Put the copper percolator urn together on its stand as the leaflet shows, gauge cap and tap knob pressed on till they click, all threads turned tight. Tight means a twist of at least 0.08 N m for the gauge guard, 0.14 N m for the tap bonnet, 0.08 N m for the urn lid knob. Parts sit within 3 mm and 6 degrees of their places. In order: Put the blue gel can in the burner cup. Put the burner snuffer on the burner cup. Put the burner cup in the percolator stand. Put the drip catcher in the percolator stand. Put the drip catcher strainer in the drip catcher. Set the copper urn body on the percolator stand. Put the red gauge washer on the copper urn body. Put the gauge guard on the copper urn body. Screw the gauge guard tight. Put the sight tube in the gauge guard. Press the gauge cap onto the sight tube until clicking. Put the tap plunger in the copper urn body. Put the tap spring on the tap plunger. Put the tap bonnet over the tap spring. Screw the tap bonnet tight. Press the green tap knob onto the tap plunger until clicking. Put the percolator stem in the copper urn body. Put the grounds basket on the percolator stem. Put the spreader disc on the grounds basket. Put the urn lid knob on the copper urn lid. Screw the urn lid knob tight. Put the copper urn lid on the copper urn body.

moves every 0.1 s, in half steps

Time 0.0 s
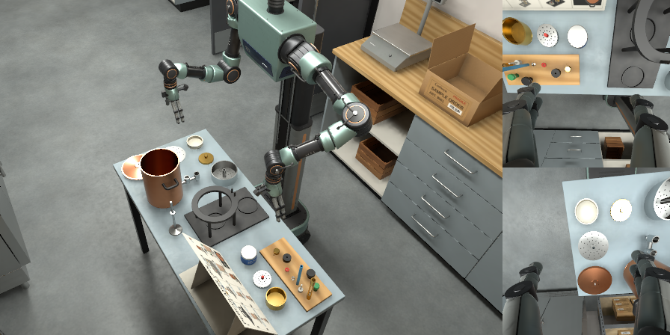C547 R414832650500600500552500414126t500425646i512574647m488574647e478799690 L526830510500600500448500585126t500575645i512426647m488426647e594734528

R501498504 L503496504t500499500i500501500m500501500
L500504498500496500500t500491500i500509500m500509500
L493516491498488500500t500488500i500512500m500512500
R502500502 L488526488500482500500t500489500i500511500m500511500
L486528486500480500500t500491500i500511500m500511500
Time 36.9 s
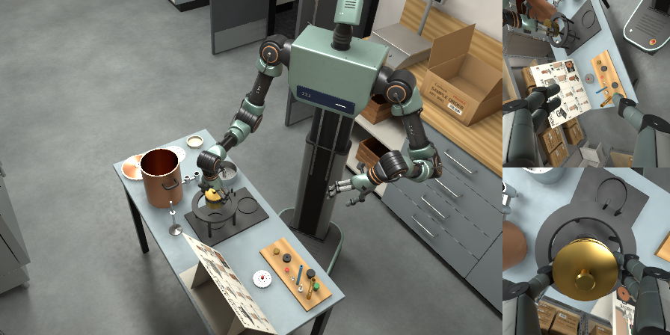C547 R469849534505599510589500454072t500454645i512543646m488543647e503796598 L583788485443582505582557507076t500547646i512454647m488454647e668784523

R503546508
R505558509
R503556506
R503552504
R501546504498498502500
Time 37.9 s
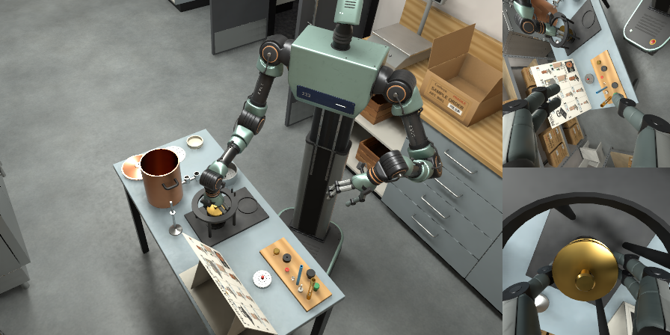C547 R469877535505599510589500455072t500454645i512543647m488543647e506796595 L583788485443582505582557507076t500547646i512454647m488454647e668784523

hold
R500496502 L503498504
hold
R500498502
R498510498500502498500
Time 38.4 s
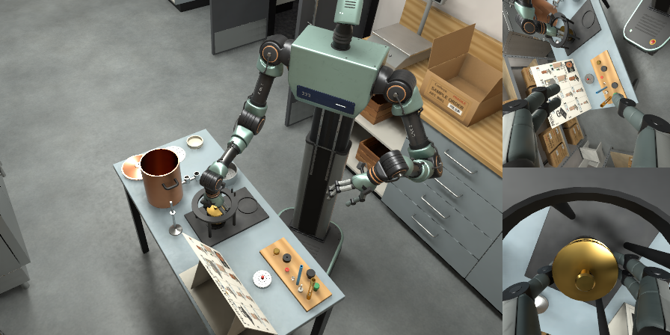C547 R469877535505599510589500455072t500454645i512543647m488543647e506796595 L583788485443582505582557507076t500547646i512454647m488454647e668784523

R495522495
R495524495
R500518498
R502508502
hold
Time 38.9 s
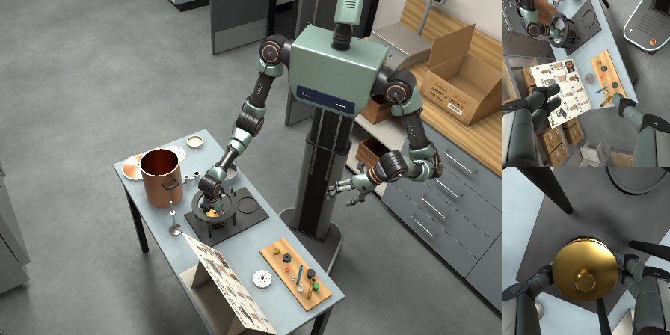C547 R469883534506599510589500454072t500454645i512543647m488543647e505795591 L583788485443582505582557507076t500547646i512454647m488454647e668784523

hold
R500498502
hold
R500500502t500514499i500489499m500489499
Rt500505500i500496500m500496500
Rt500499500i500501500m500501500
Rt500498500i500502500m500502500
Rt500497500i500503500m500503500
Rt500496500i500504500m500504500
Rt500493500i500507500m500508500
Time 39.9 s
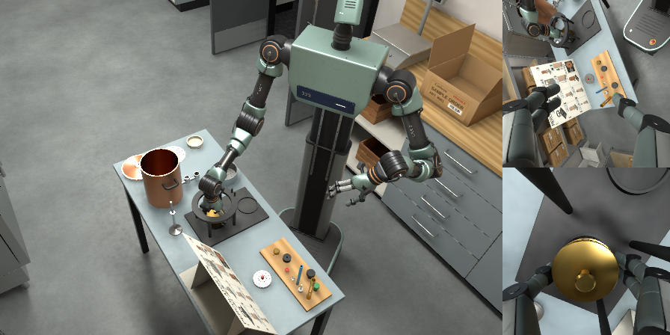C547 R469883534506599510589499454081t500449645i512547647m488547647e505795591 L583788485443582505582557507076t500547646i512454647m488454647e668784523

Rt500496500
hold
hold
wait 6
R500494502
R503480506
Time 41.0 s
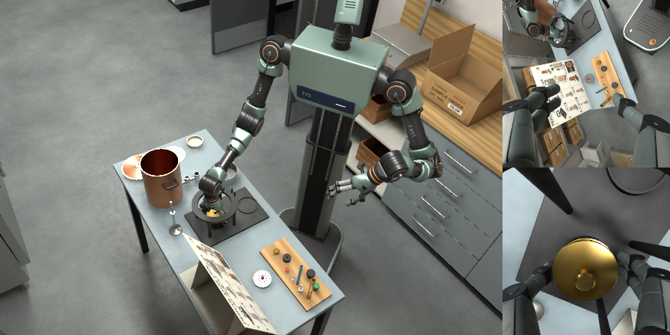C547 R469882534506599510589499454089t500446645i512552647m488553647e505795591 L583788485443582505582557507076t500547646i512454647m488454647e668784523

R503462510
R503448508
R503438506
R503432504
R500426502
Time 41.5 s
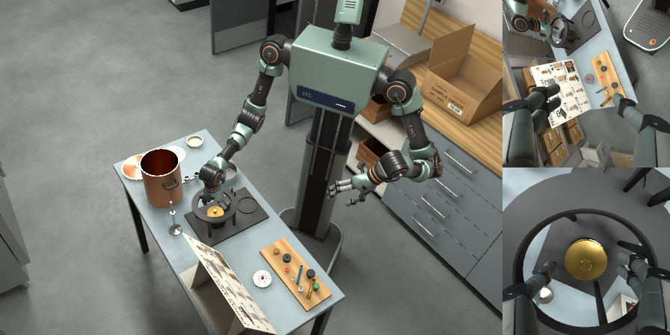C547 R469867535505599509589500454089t500446645i512552647m488553647e506797598 L583788485443582505582557507076t500547646i512454647m488454647e668784523

R500416502
R500412502
R500418502
R500434502
R500460502
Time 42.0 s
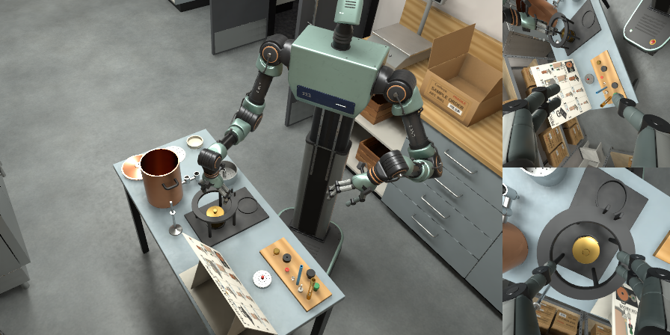C547 R469847535505599509589500454089t500446645i512552647m488553647e503796600 L583788485443582505582557507076t500547646i512454647m488454647e668784523

hold
hold
hold
R492502531500506500500t500495500i500505500m500505500
R481508563498512502500
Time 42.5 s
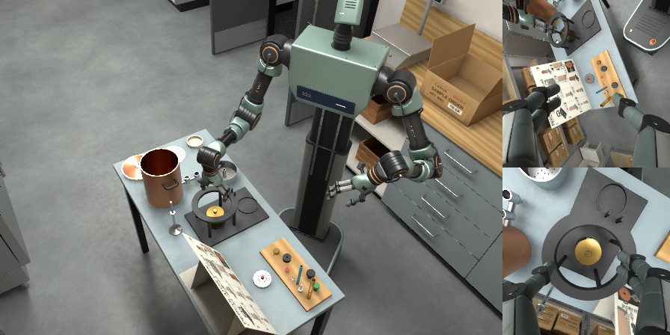C547 R468847539505599509587500451093t500444646i512554647m488555647e502796602 L583788484443582505582557507076t500547646i512454647m488454647e668784523

R471512595498518502500
R468514614496524501500i500502500
R465516622496526501500
R464518618496526503500
R466520614498526502500
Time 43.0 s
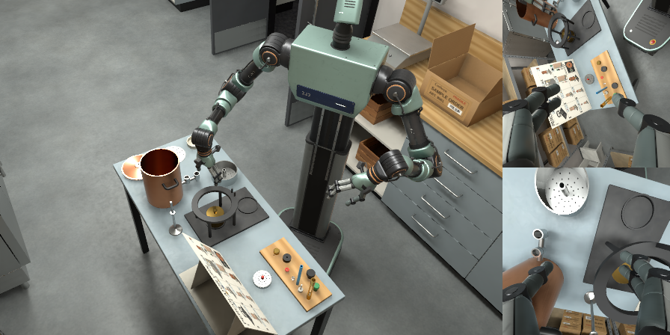C547 R460851566505600506576500435098t500442646i512557647m488557647e488786636 L583788485443582505582557507076t500547646i512454647m488454647e668784523

R464524616498526500500
R464528614498526500500
R464532614498528500500
R464536614500528500500
R465538610500526500500
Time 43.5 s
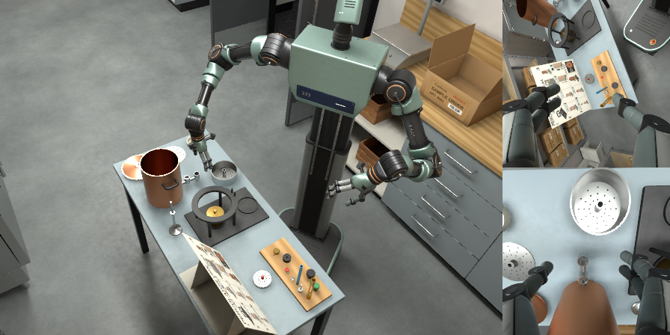C547 R449861600506600503555500416099t500442646i512557647m488557647e473759656 L583788485443582505582557507076t500547646i512454647m488454647e668784523

R465540612500528500500
R467540612502528502500
R470538613502528502500
R472536617501530504500
R474532619501530506500
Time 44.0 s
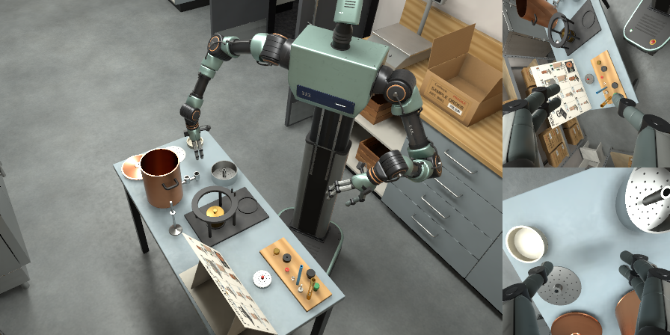C547 R440871630505600503530501405099t500442646i512557647m488557647e473750661 L583788485443582505582557507076t500547646i512454647m488454647e668784523

R479532620501528506500
R480528616499528506500
R484526615497526507500
R487520595499522506500
R490514570499516504500
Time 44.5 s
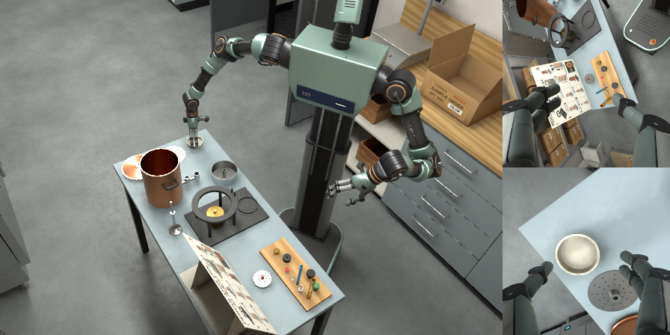C547 R434879658501600500507500400099t500442646i512557647m488557647e479754665 L583788485443582505582557507076t500547646i512454647m488454647e668784523

R495506537500508502500
hold
hold
hold
hold
hold
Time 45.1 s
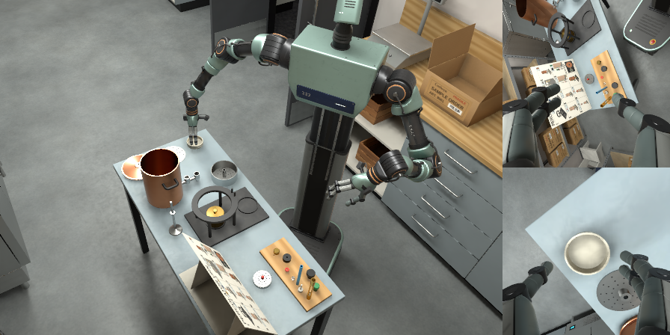C547 R434879661500600501505501400099t500442646i512557647m488557647e480756665 L583788485443582505582557507076t500547646i512454647m488454647e668784523

hold
hold
R500520498498502500500
R502540498t500503500i500497500m500497500
R504546497t500505500
R502540500t500504500i500497500m500497500
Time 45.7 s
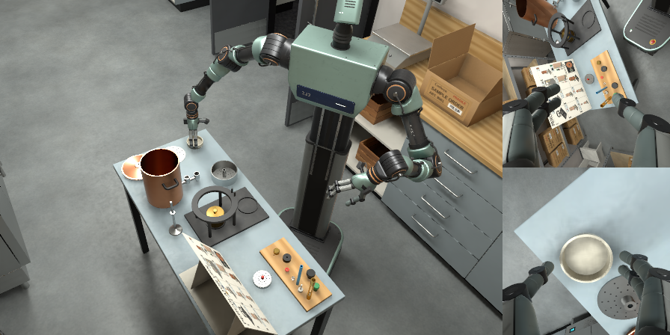C547 R434886661500600500504500400095t500444645i512555647m488556647e483765660 L583788485443582505582557507076t500547646i512454647m488454647e668784523

R502524500t500504500i500495500m500495500
R502508500i500495500m500495500
Ri500495500m500495500
Rt500502500i500495500m500495500
Rt500503500i500495500m500495500
Rt500503500i500495500m500495500
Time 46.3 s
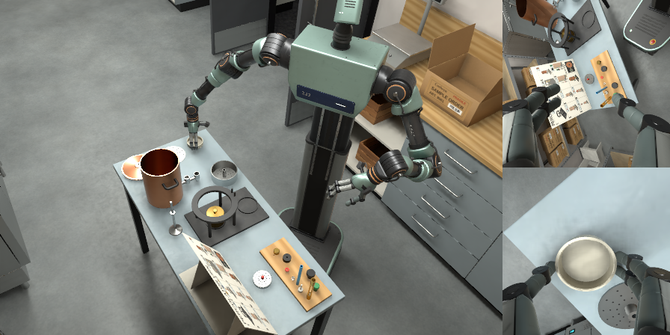C547 R434890661500600500504500400082t500448645i512548647m488548647e484769657 L583788485443582505582557507076t500547646i512454647m488454647e668784523

Rt500501500i500495500m500495500
Rt500502500i500498500m500498500
Rt500508500i500495500m500495500
Rt500514500i500492500m500492500
R502494502t500515500i500490500m500490500
R504476497500498500500t500516499i500488499m500488499
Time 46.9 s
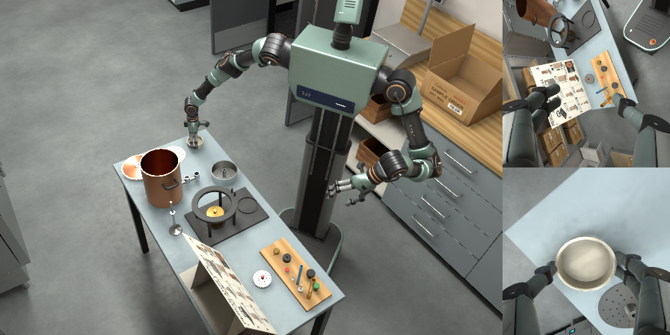C547 R434889661500600500504500400079t500450646i512546647m488546647e484769657 L583788485443582505582557507076t500547646i512454647m488454647e668784523

R507458489500496500500i500487499m500487499
R526454466500488500500
R544456441498478500500
R556460423498474500500
R560464413498474500500
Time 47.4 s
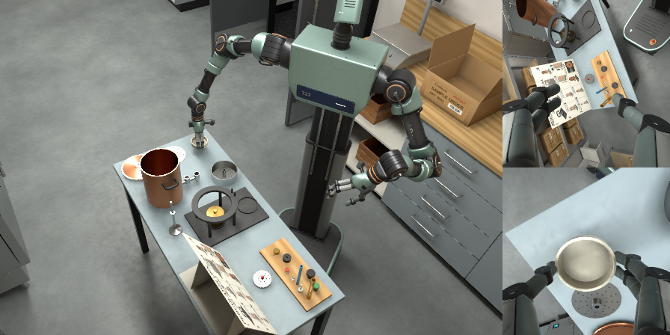C547 R443878647500600500521500402079t500450645i512546646m488546646e480752667 L583788485443582505582557507076t500547646i512454647m488454647e668784523

R562470408498474498500
R562474410500476498500
R562478410500478500500
R562480410498478500500
R564484408498476498500
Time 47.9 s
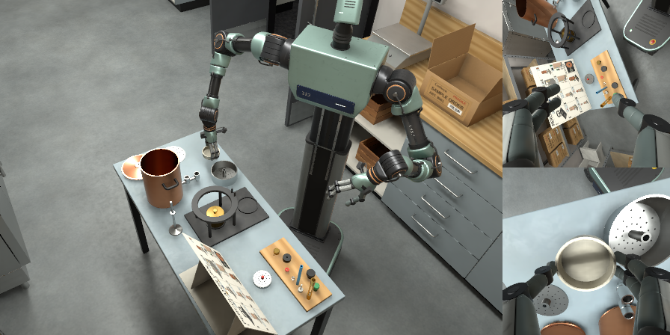C547 R460872623500600499542499409079t500450645i512546646m488546646e478749667 L583788485443582505582557507076t500547646i512454647m488454647e668784523

R562486410500476498500
R564490408500476500500
R562494410500476500500
R562498410500476500500
R564500408500476500500
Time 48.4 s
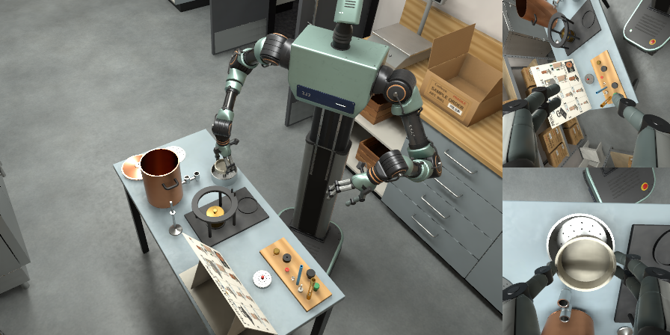C547 R475871600501600500560499420079t500450645i512546646m488546646e495770665 L583788485443582505582557507076t500547646i512454647m488454647e668784523

R562502410500476500500
R562504410500476500500
R562506408500476500500
R564510408500474500500
R562514412500474502500
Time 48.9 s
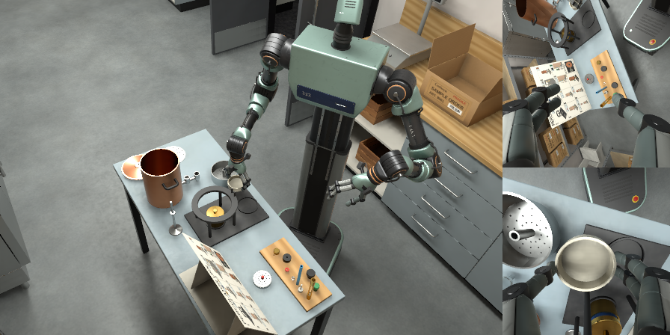C547 R493873573500600500578500438079t500450645i512546646m488546646e522792646 L583788485443582505582557507076t500547646i512454647m488454647e668784523

R562518412500474500500
R554524424500474500500
R542530440498476500500
R525536462498486500500
R510536486500494500500
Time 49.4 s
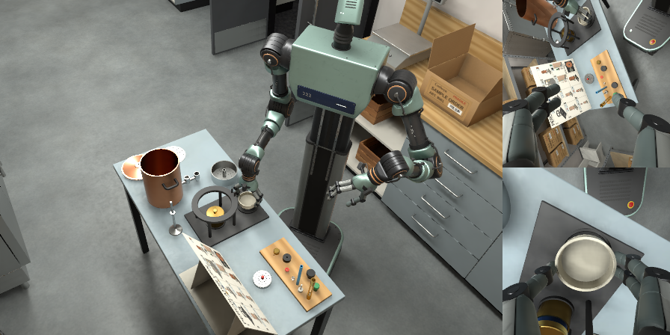C547 R505881557500600500589500454079t500450645i512546646m488546646e539798625 L583788484443582505582557507076t500547646i512454647m488454647e668784523

R502524500
hold
hold
hold
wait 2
R499500504
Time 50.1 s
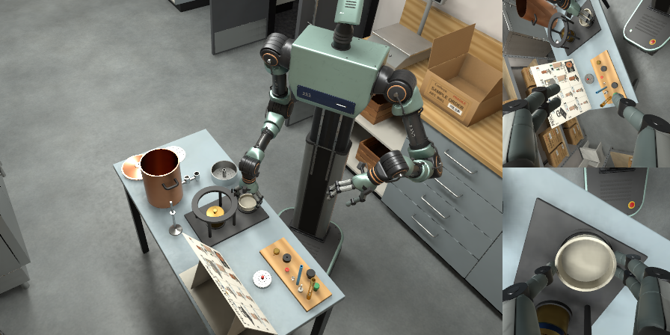C547 R505883556500600500589500454079t500450645i512546646m488546646e538798623 L583788485443582505582557507076t500547646i512454647m488454647e668784523

hold
hold
hold
R498506502
R498514502
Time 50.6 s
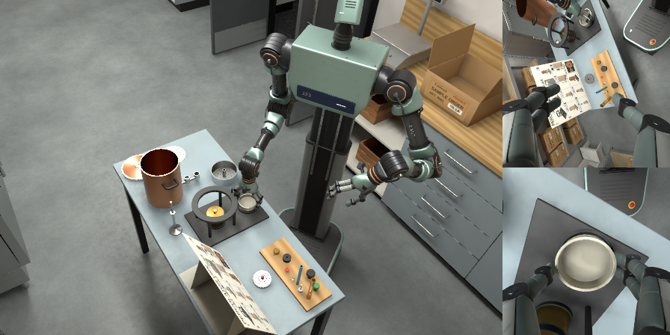C547 R505883557500600500589500454079t500450645i512546646m488546646e538798624 L583788485443582505582557507076t500547646i512454647m488454647e668784523

R500516502
R500512502
R500506500
hold
hold
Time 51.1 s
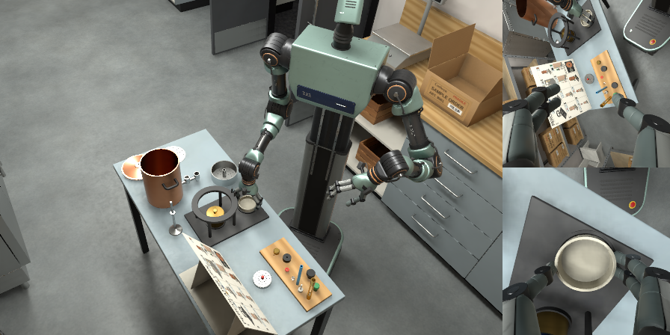C547 R505887557500600500589500454079t500450645i512545646m488545646e537799623 L583788485443582505582557507076t500547646i512454647m488454647e668784523

hold
R500498502500500500500
hold
hold
hold
R500500502t500513500i500490500m500490500
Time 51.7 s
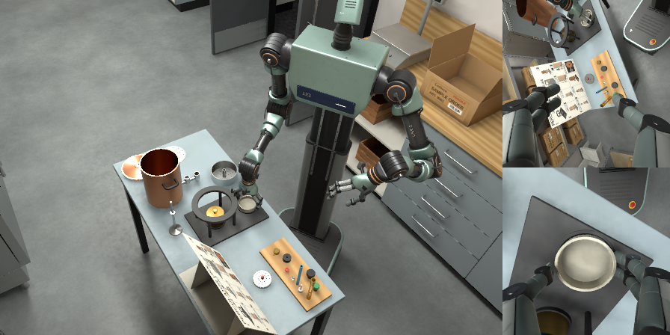C547 R505887557501600500589500454079t500450645i512545646m488545646e537799623 L583788485443582505582557507076t500547646i512454647m488454647e668784523

Rt500505500i500496500m500496500
R498500502t500499500i500501500m500501500
Rt500498500i500502500m500502500
Rt500497500i500503500m500503500
Rt500496500i500504500m500504500
Rt500493500i500508500m500508500
Rt500496500
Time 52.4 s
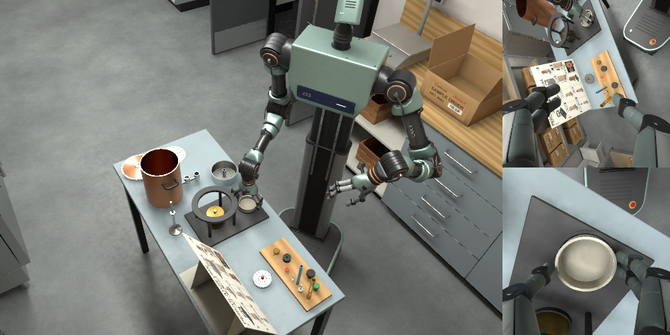C547 R504887557500600500589500454089t500444645i512551647m488551646e537799623 L583788485443582505582557507076t500547646i512454647m488454647e668784523

Rt500499500
hold
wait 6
R500498502
R500480502
R500456502
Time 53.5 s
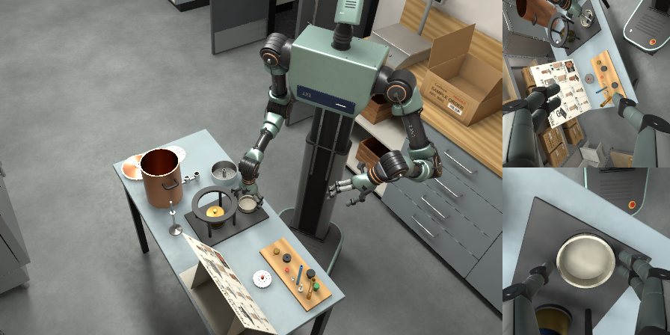C547 R504884557500600500589500454095t500443645i512555646m488555646e538799623 L583788485443582505582557507076t500547646i512454647m488454647e668784523

R500448502
R500450502
R500468502
R500486502
hold
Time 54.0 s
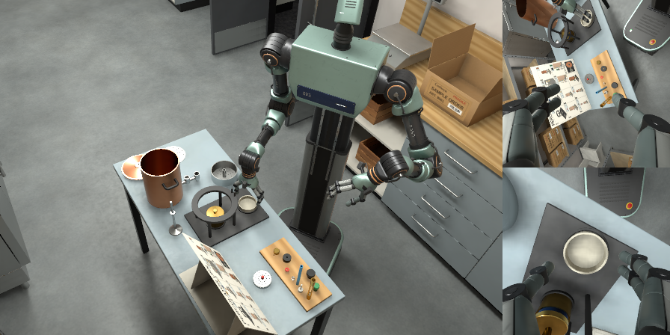C547 R504875557500600500589500454095t500443645i512556646m488555646e540798626 L583788485443582505582557507076t500547646i512454647m488454647e668784523

hold
R497470494495504497500
R496438486491510493500
R495412478488516490500
R494396473486518486500
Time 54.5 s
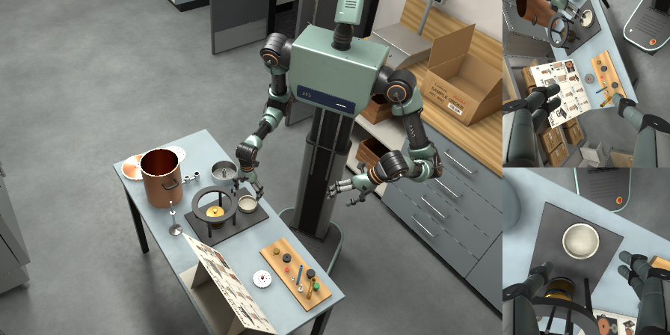C547 R504861553506600493584492447095t500443645i512556646m488555646e537798627 L583788485443582505582557507076t500547646i512454647m488454647e668784523

R491386467483520482500
R489384465485520480500
R489386465485518480500
R489384465485518480500
R489386465487518480500
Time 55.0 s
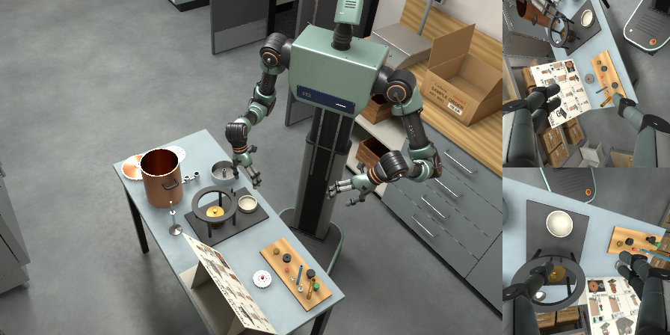C547 R501830543520595477571470436095t500443645i512556646m488555646e519798628 L583788485443582505582557507076t500547646i512454647m488454647e668784523

R489386463487518480500
R488386461487518478500
R488388461487518478500
R486390462487516478500
R489396465489516477500
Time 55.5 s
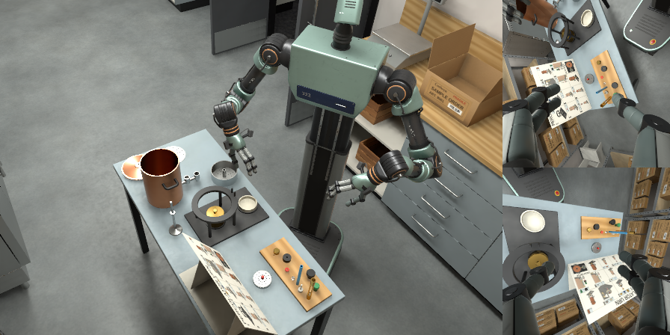C547 R498800532532587462552450430095t500443645i512556646m488555646e490791623 L583788485443582505582557507076t500547646i512454647m488454647e668784523

R492412473491514481500
R495436480494508485500
R499464490495504493500
hold
R502498502
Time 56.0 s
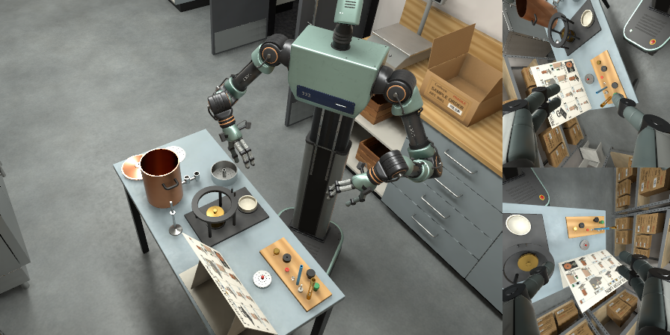C547 R497788528537582457543443430095t500443645i512556646m488555646e479784620 L583788485443582505582557507076t500547646i512454647m488454647e668784523

R502500502500500498500
hold
hold
hold
B501498495
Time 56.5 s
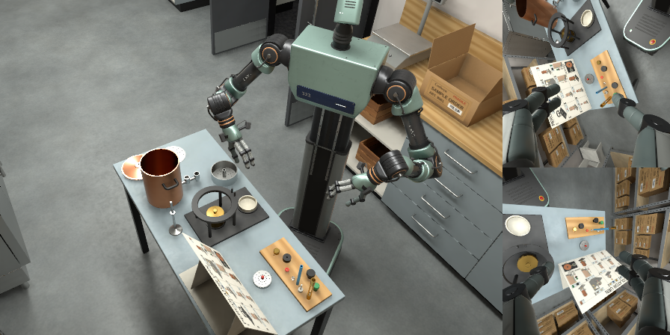C547 R497789527538582457543443430095t500443645i512556646m488555646e479784620 L583788485443582505582557507076t500547646i512454647m488454647e668784523

B502493485
B504488474
B506483463
R491500505 B507479453
B508476446
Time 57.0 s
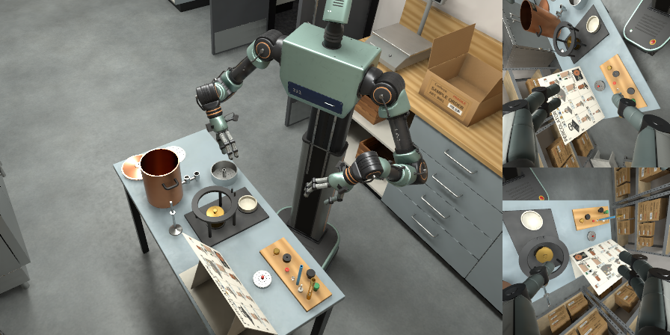C547 R480789541532582452533443425095t500443645i512556646m488555646e474784633 L559788487444582513582557496076t500547646i512454647m488454647e652784516

B509472438
B510469431
B510467426
B510466423
B511464419
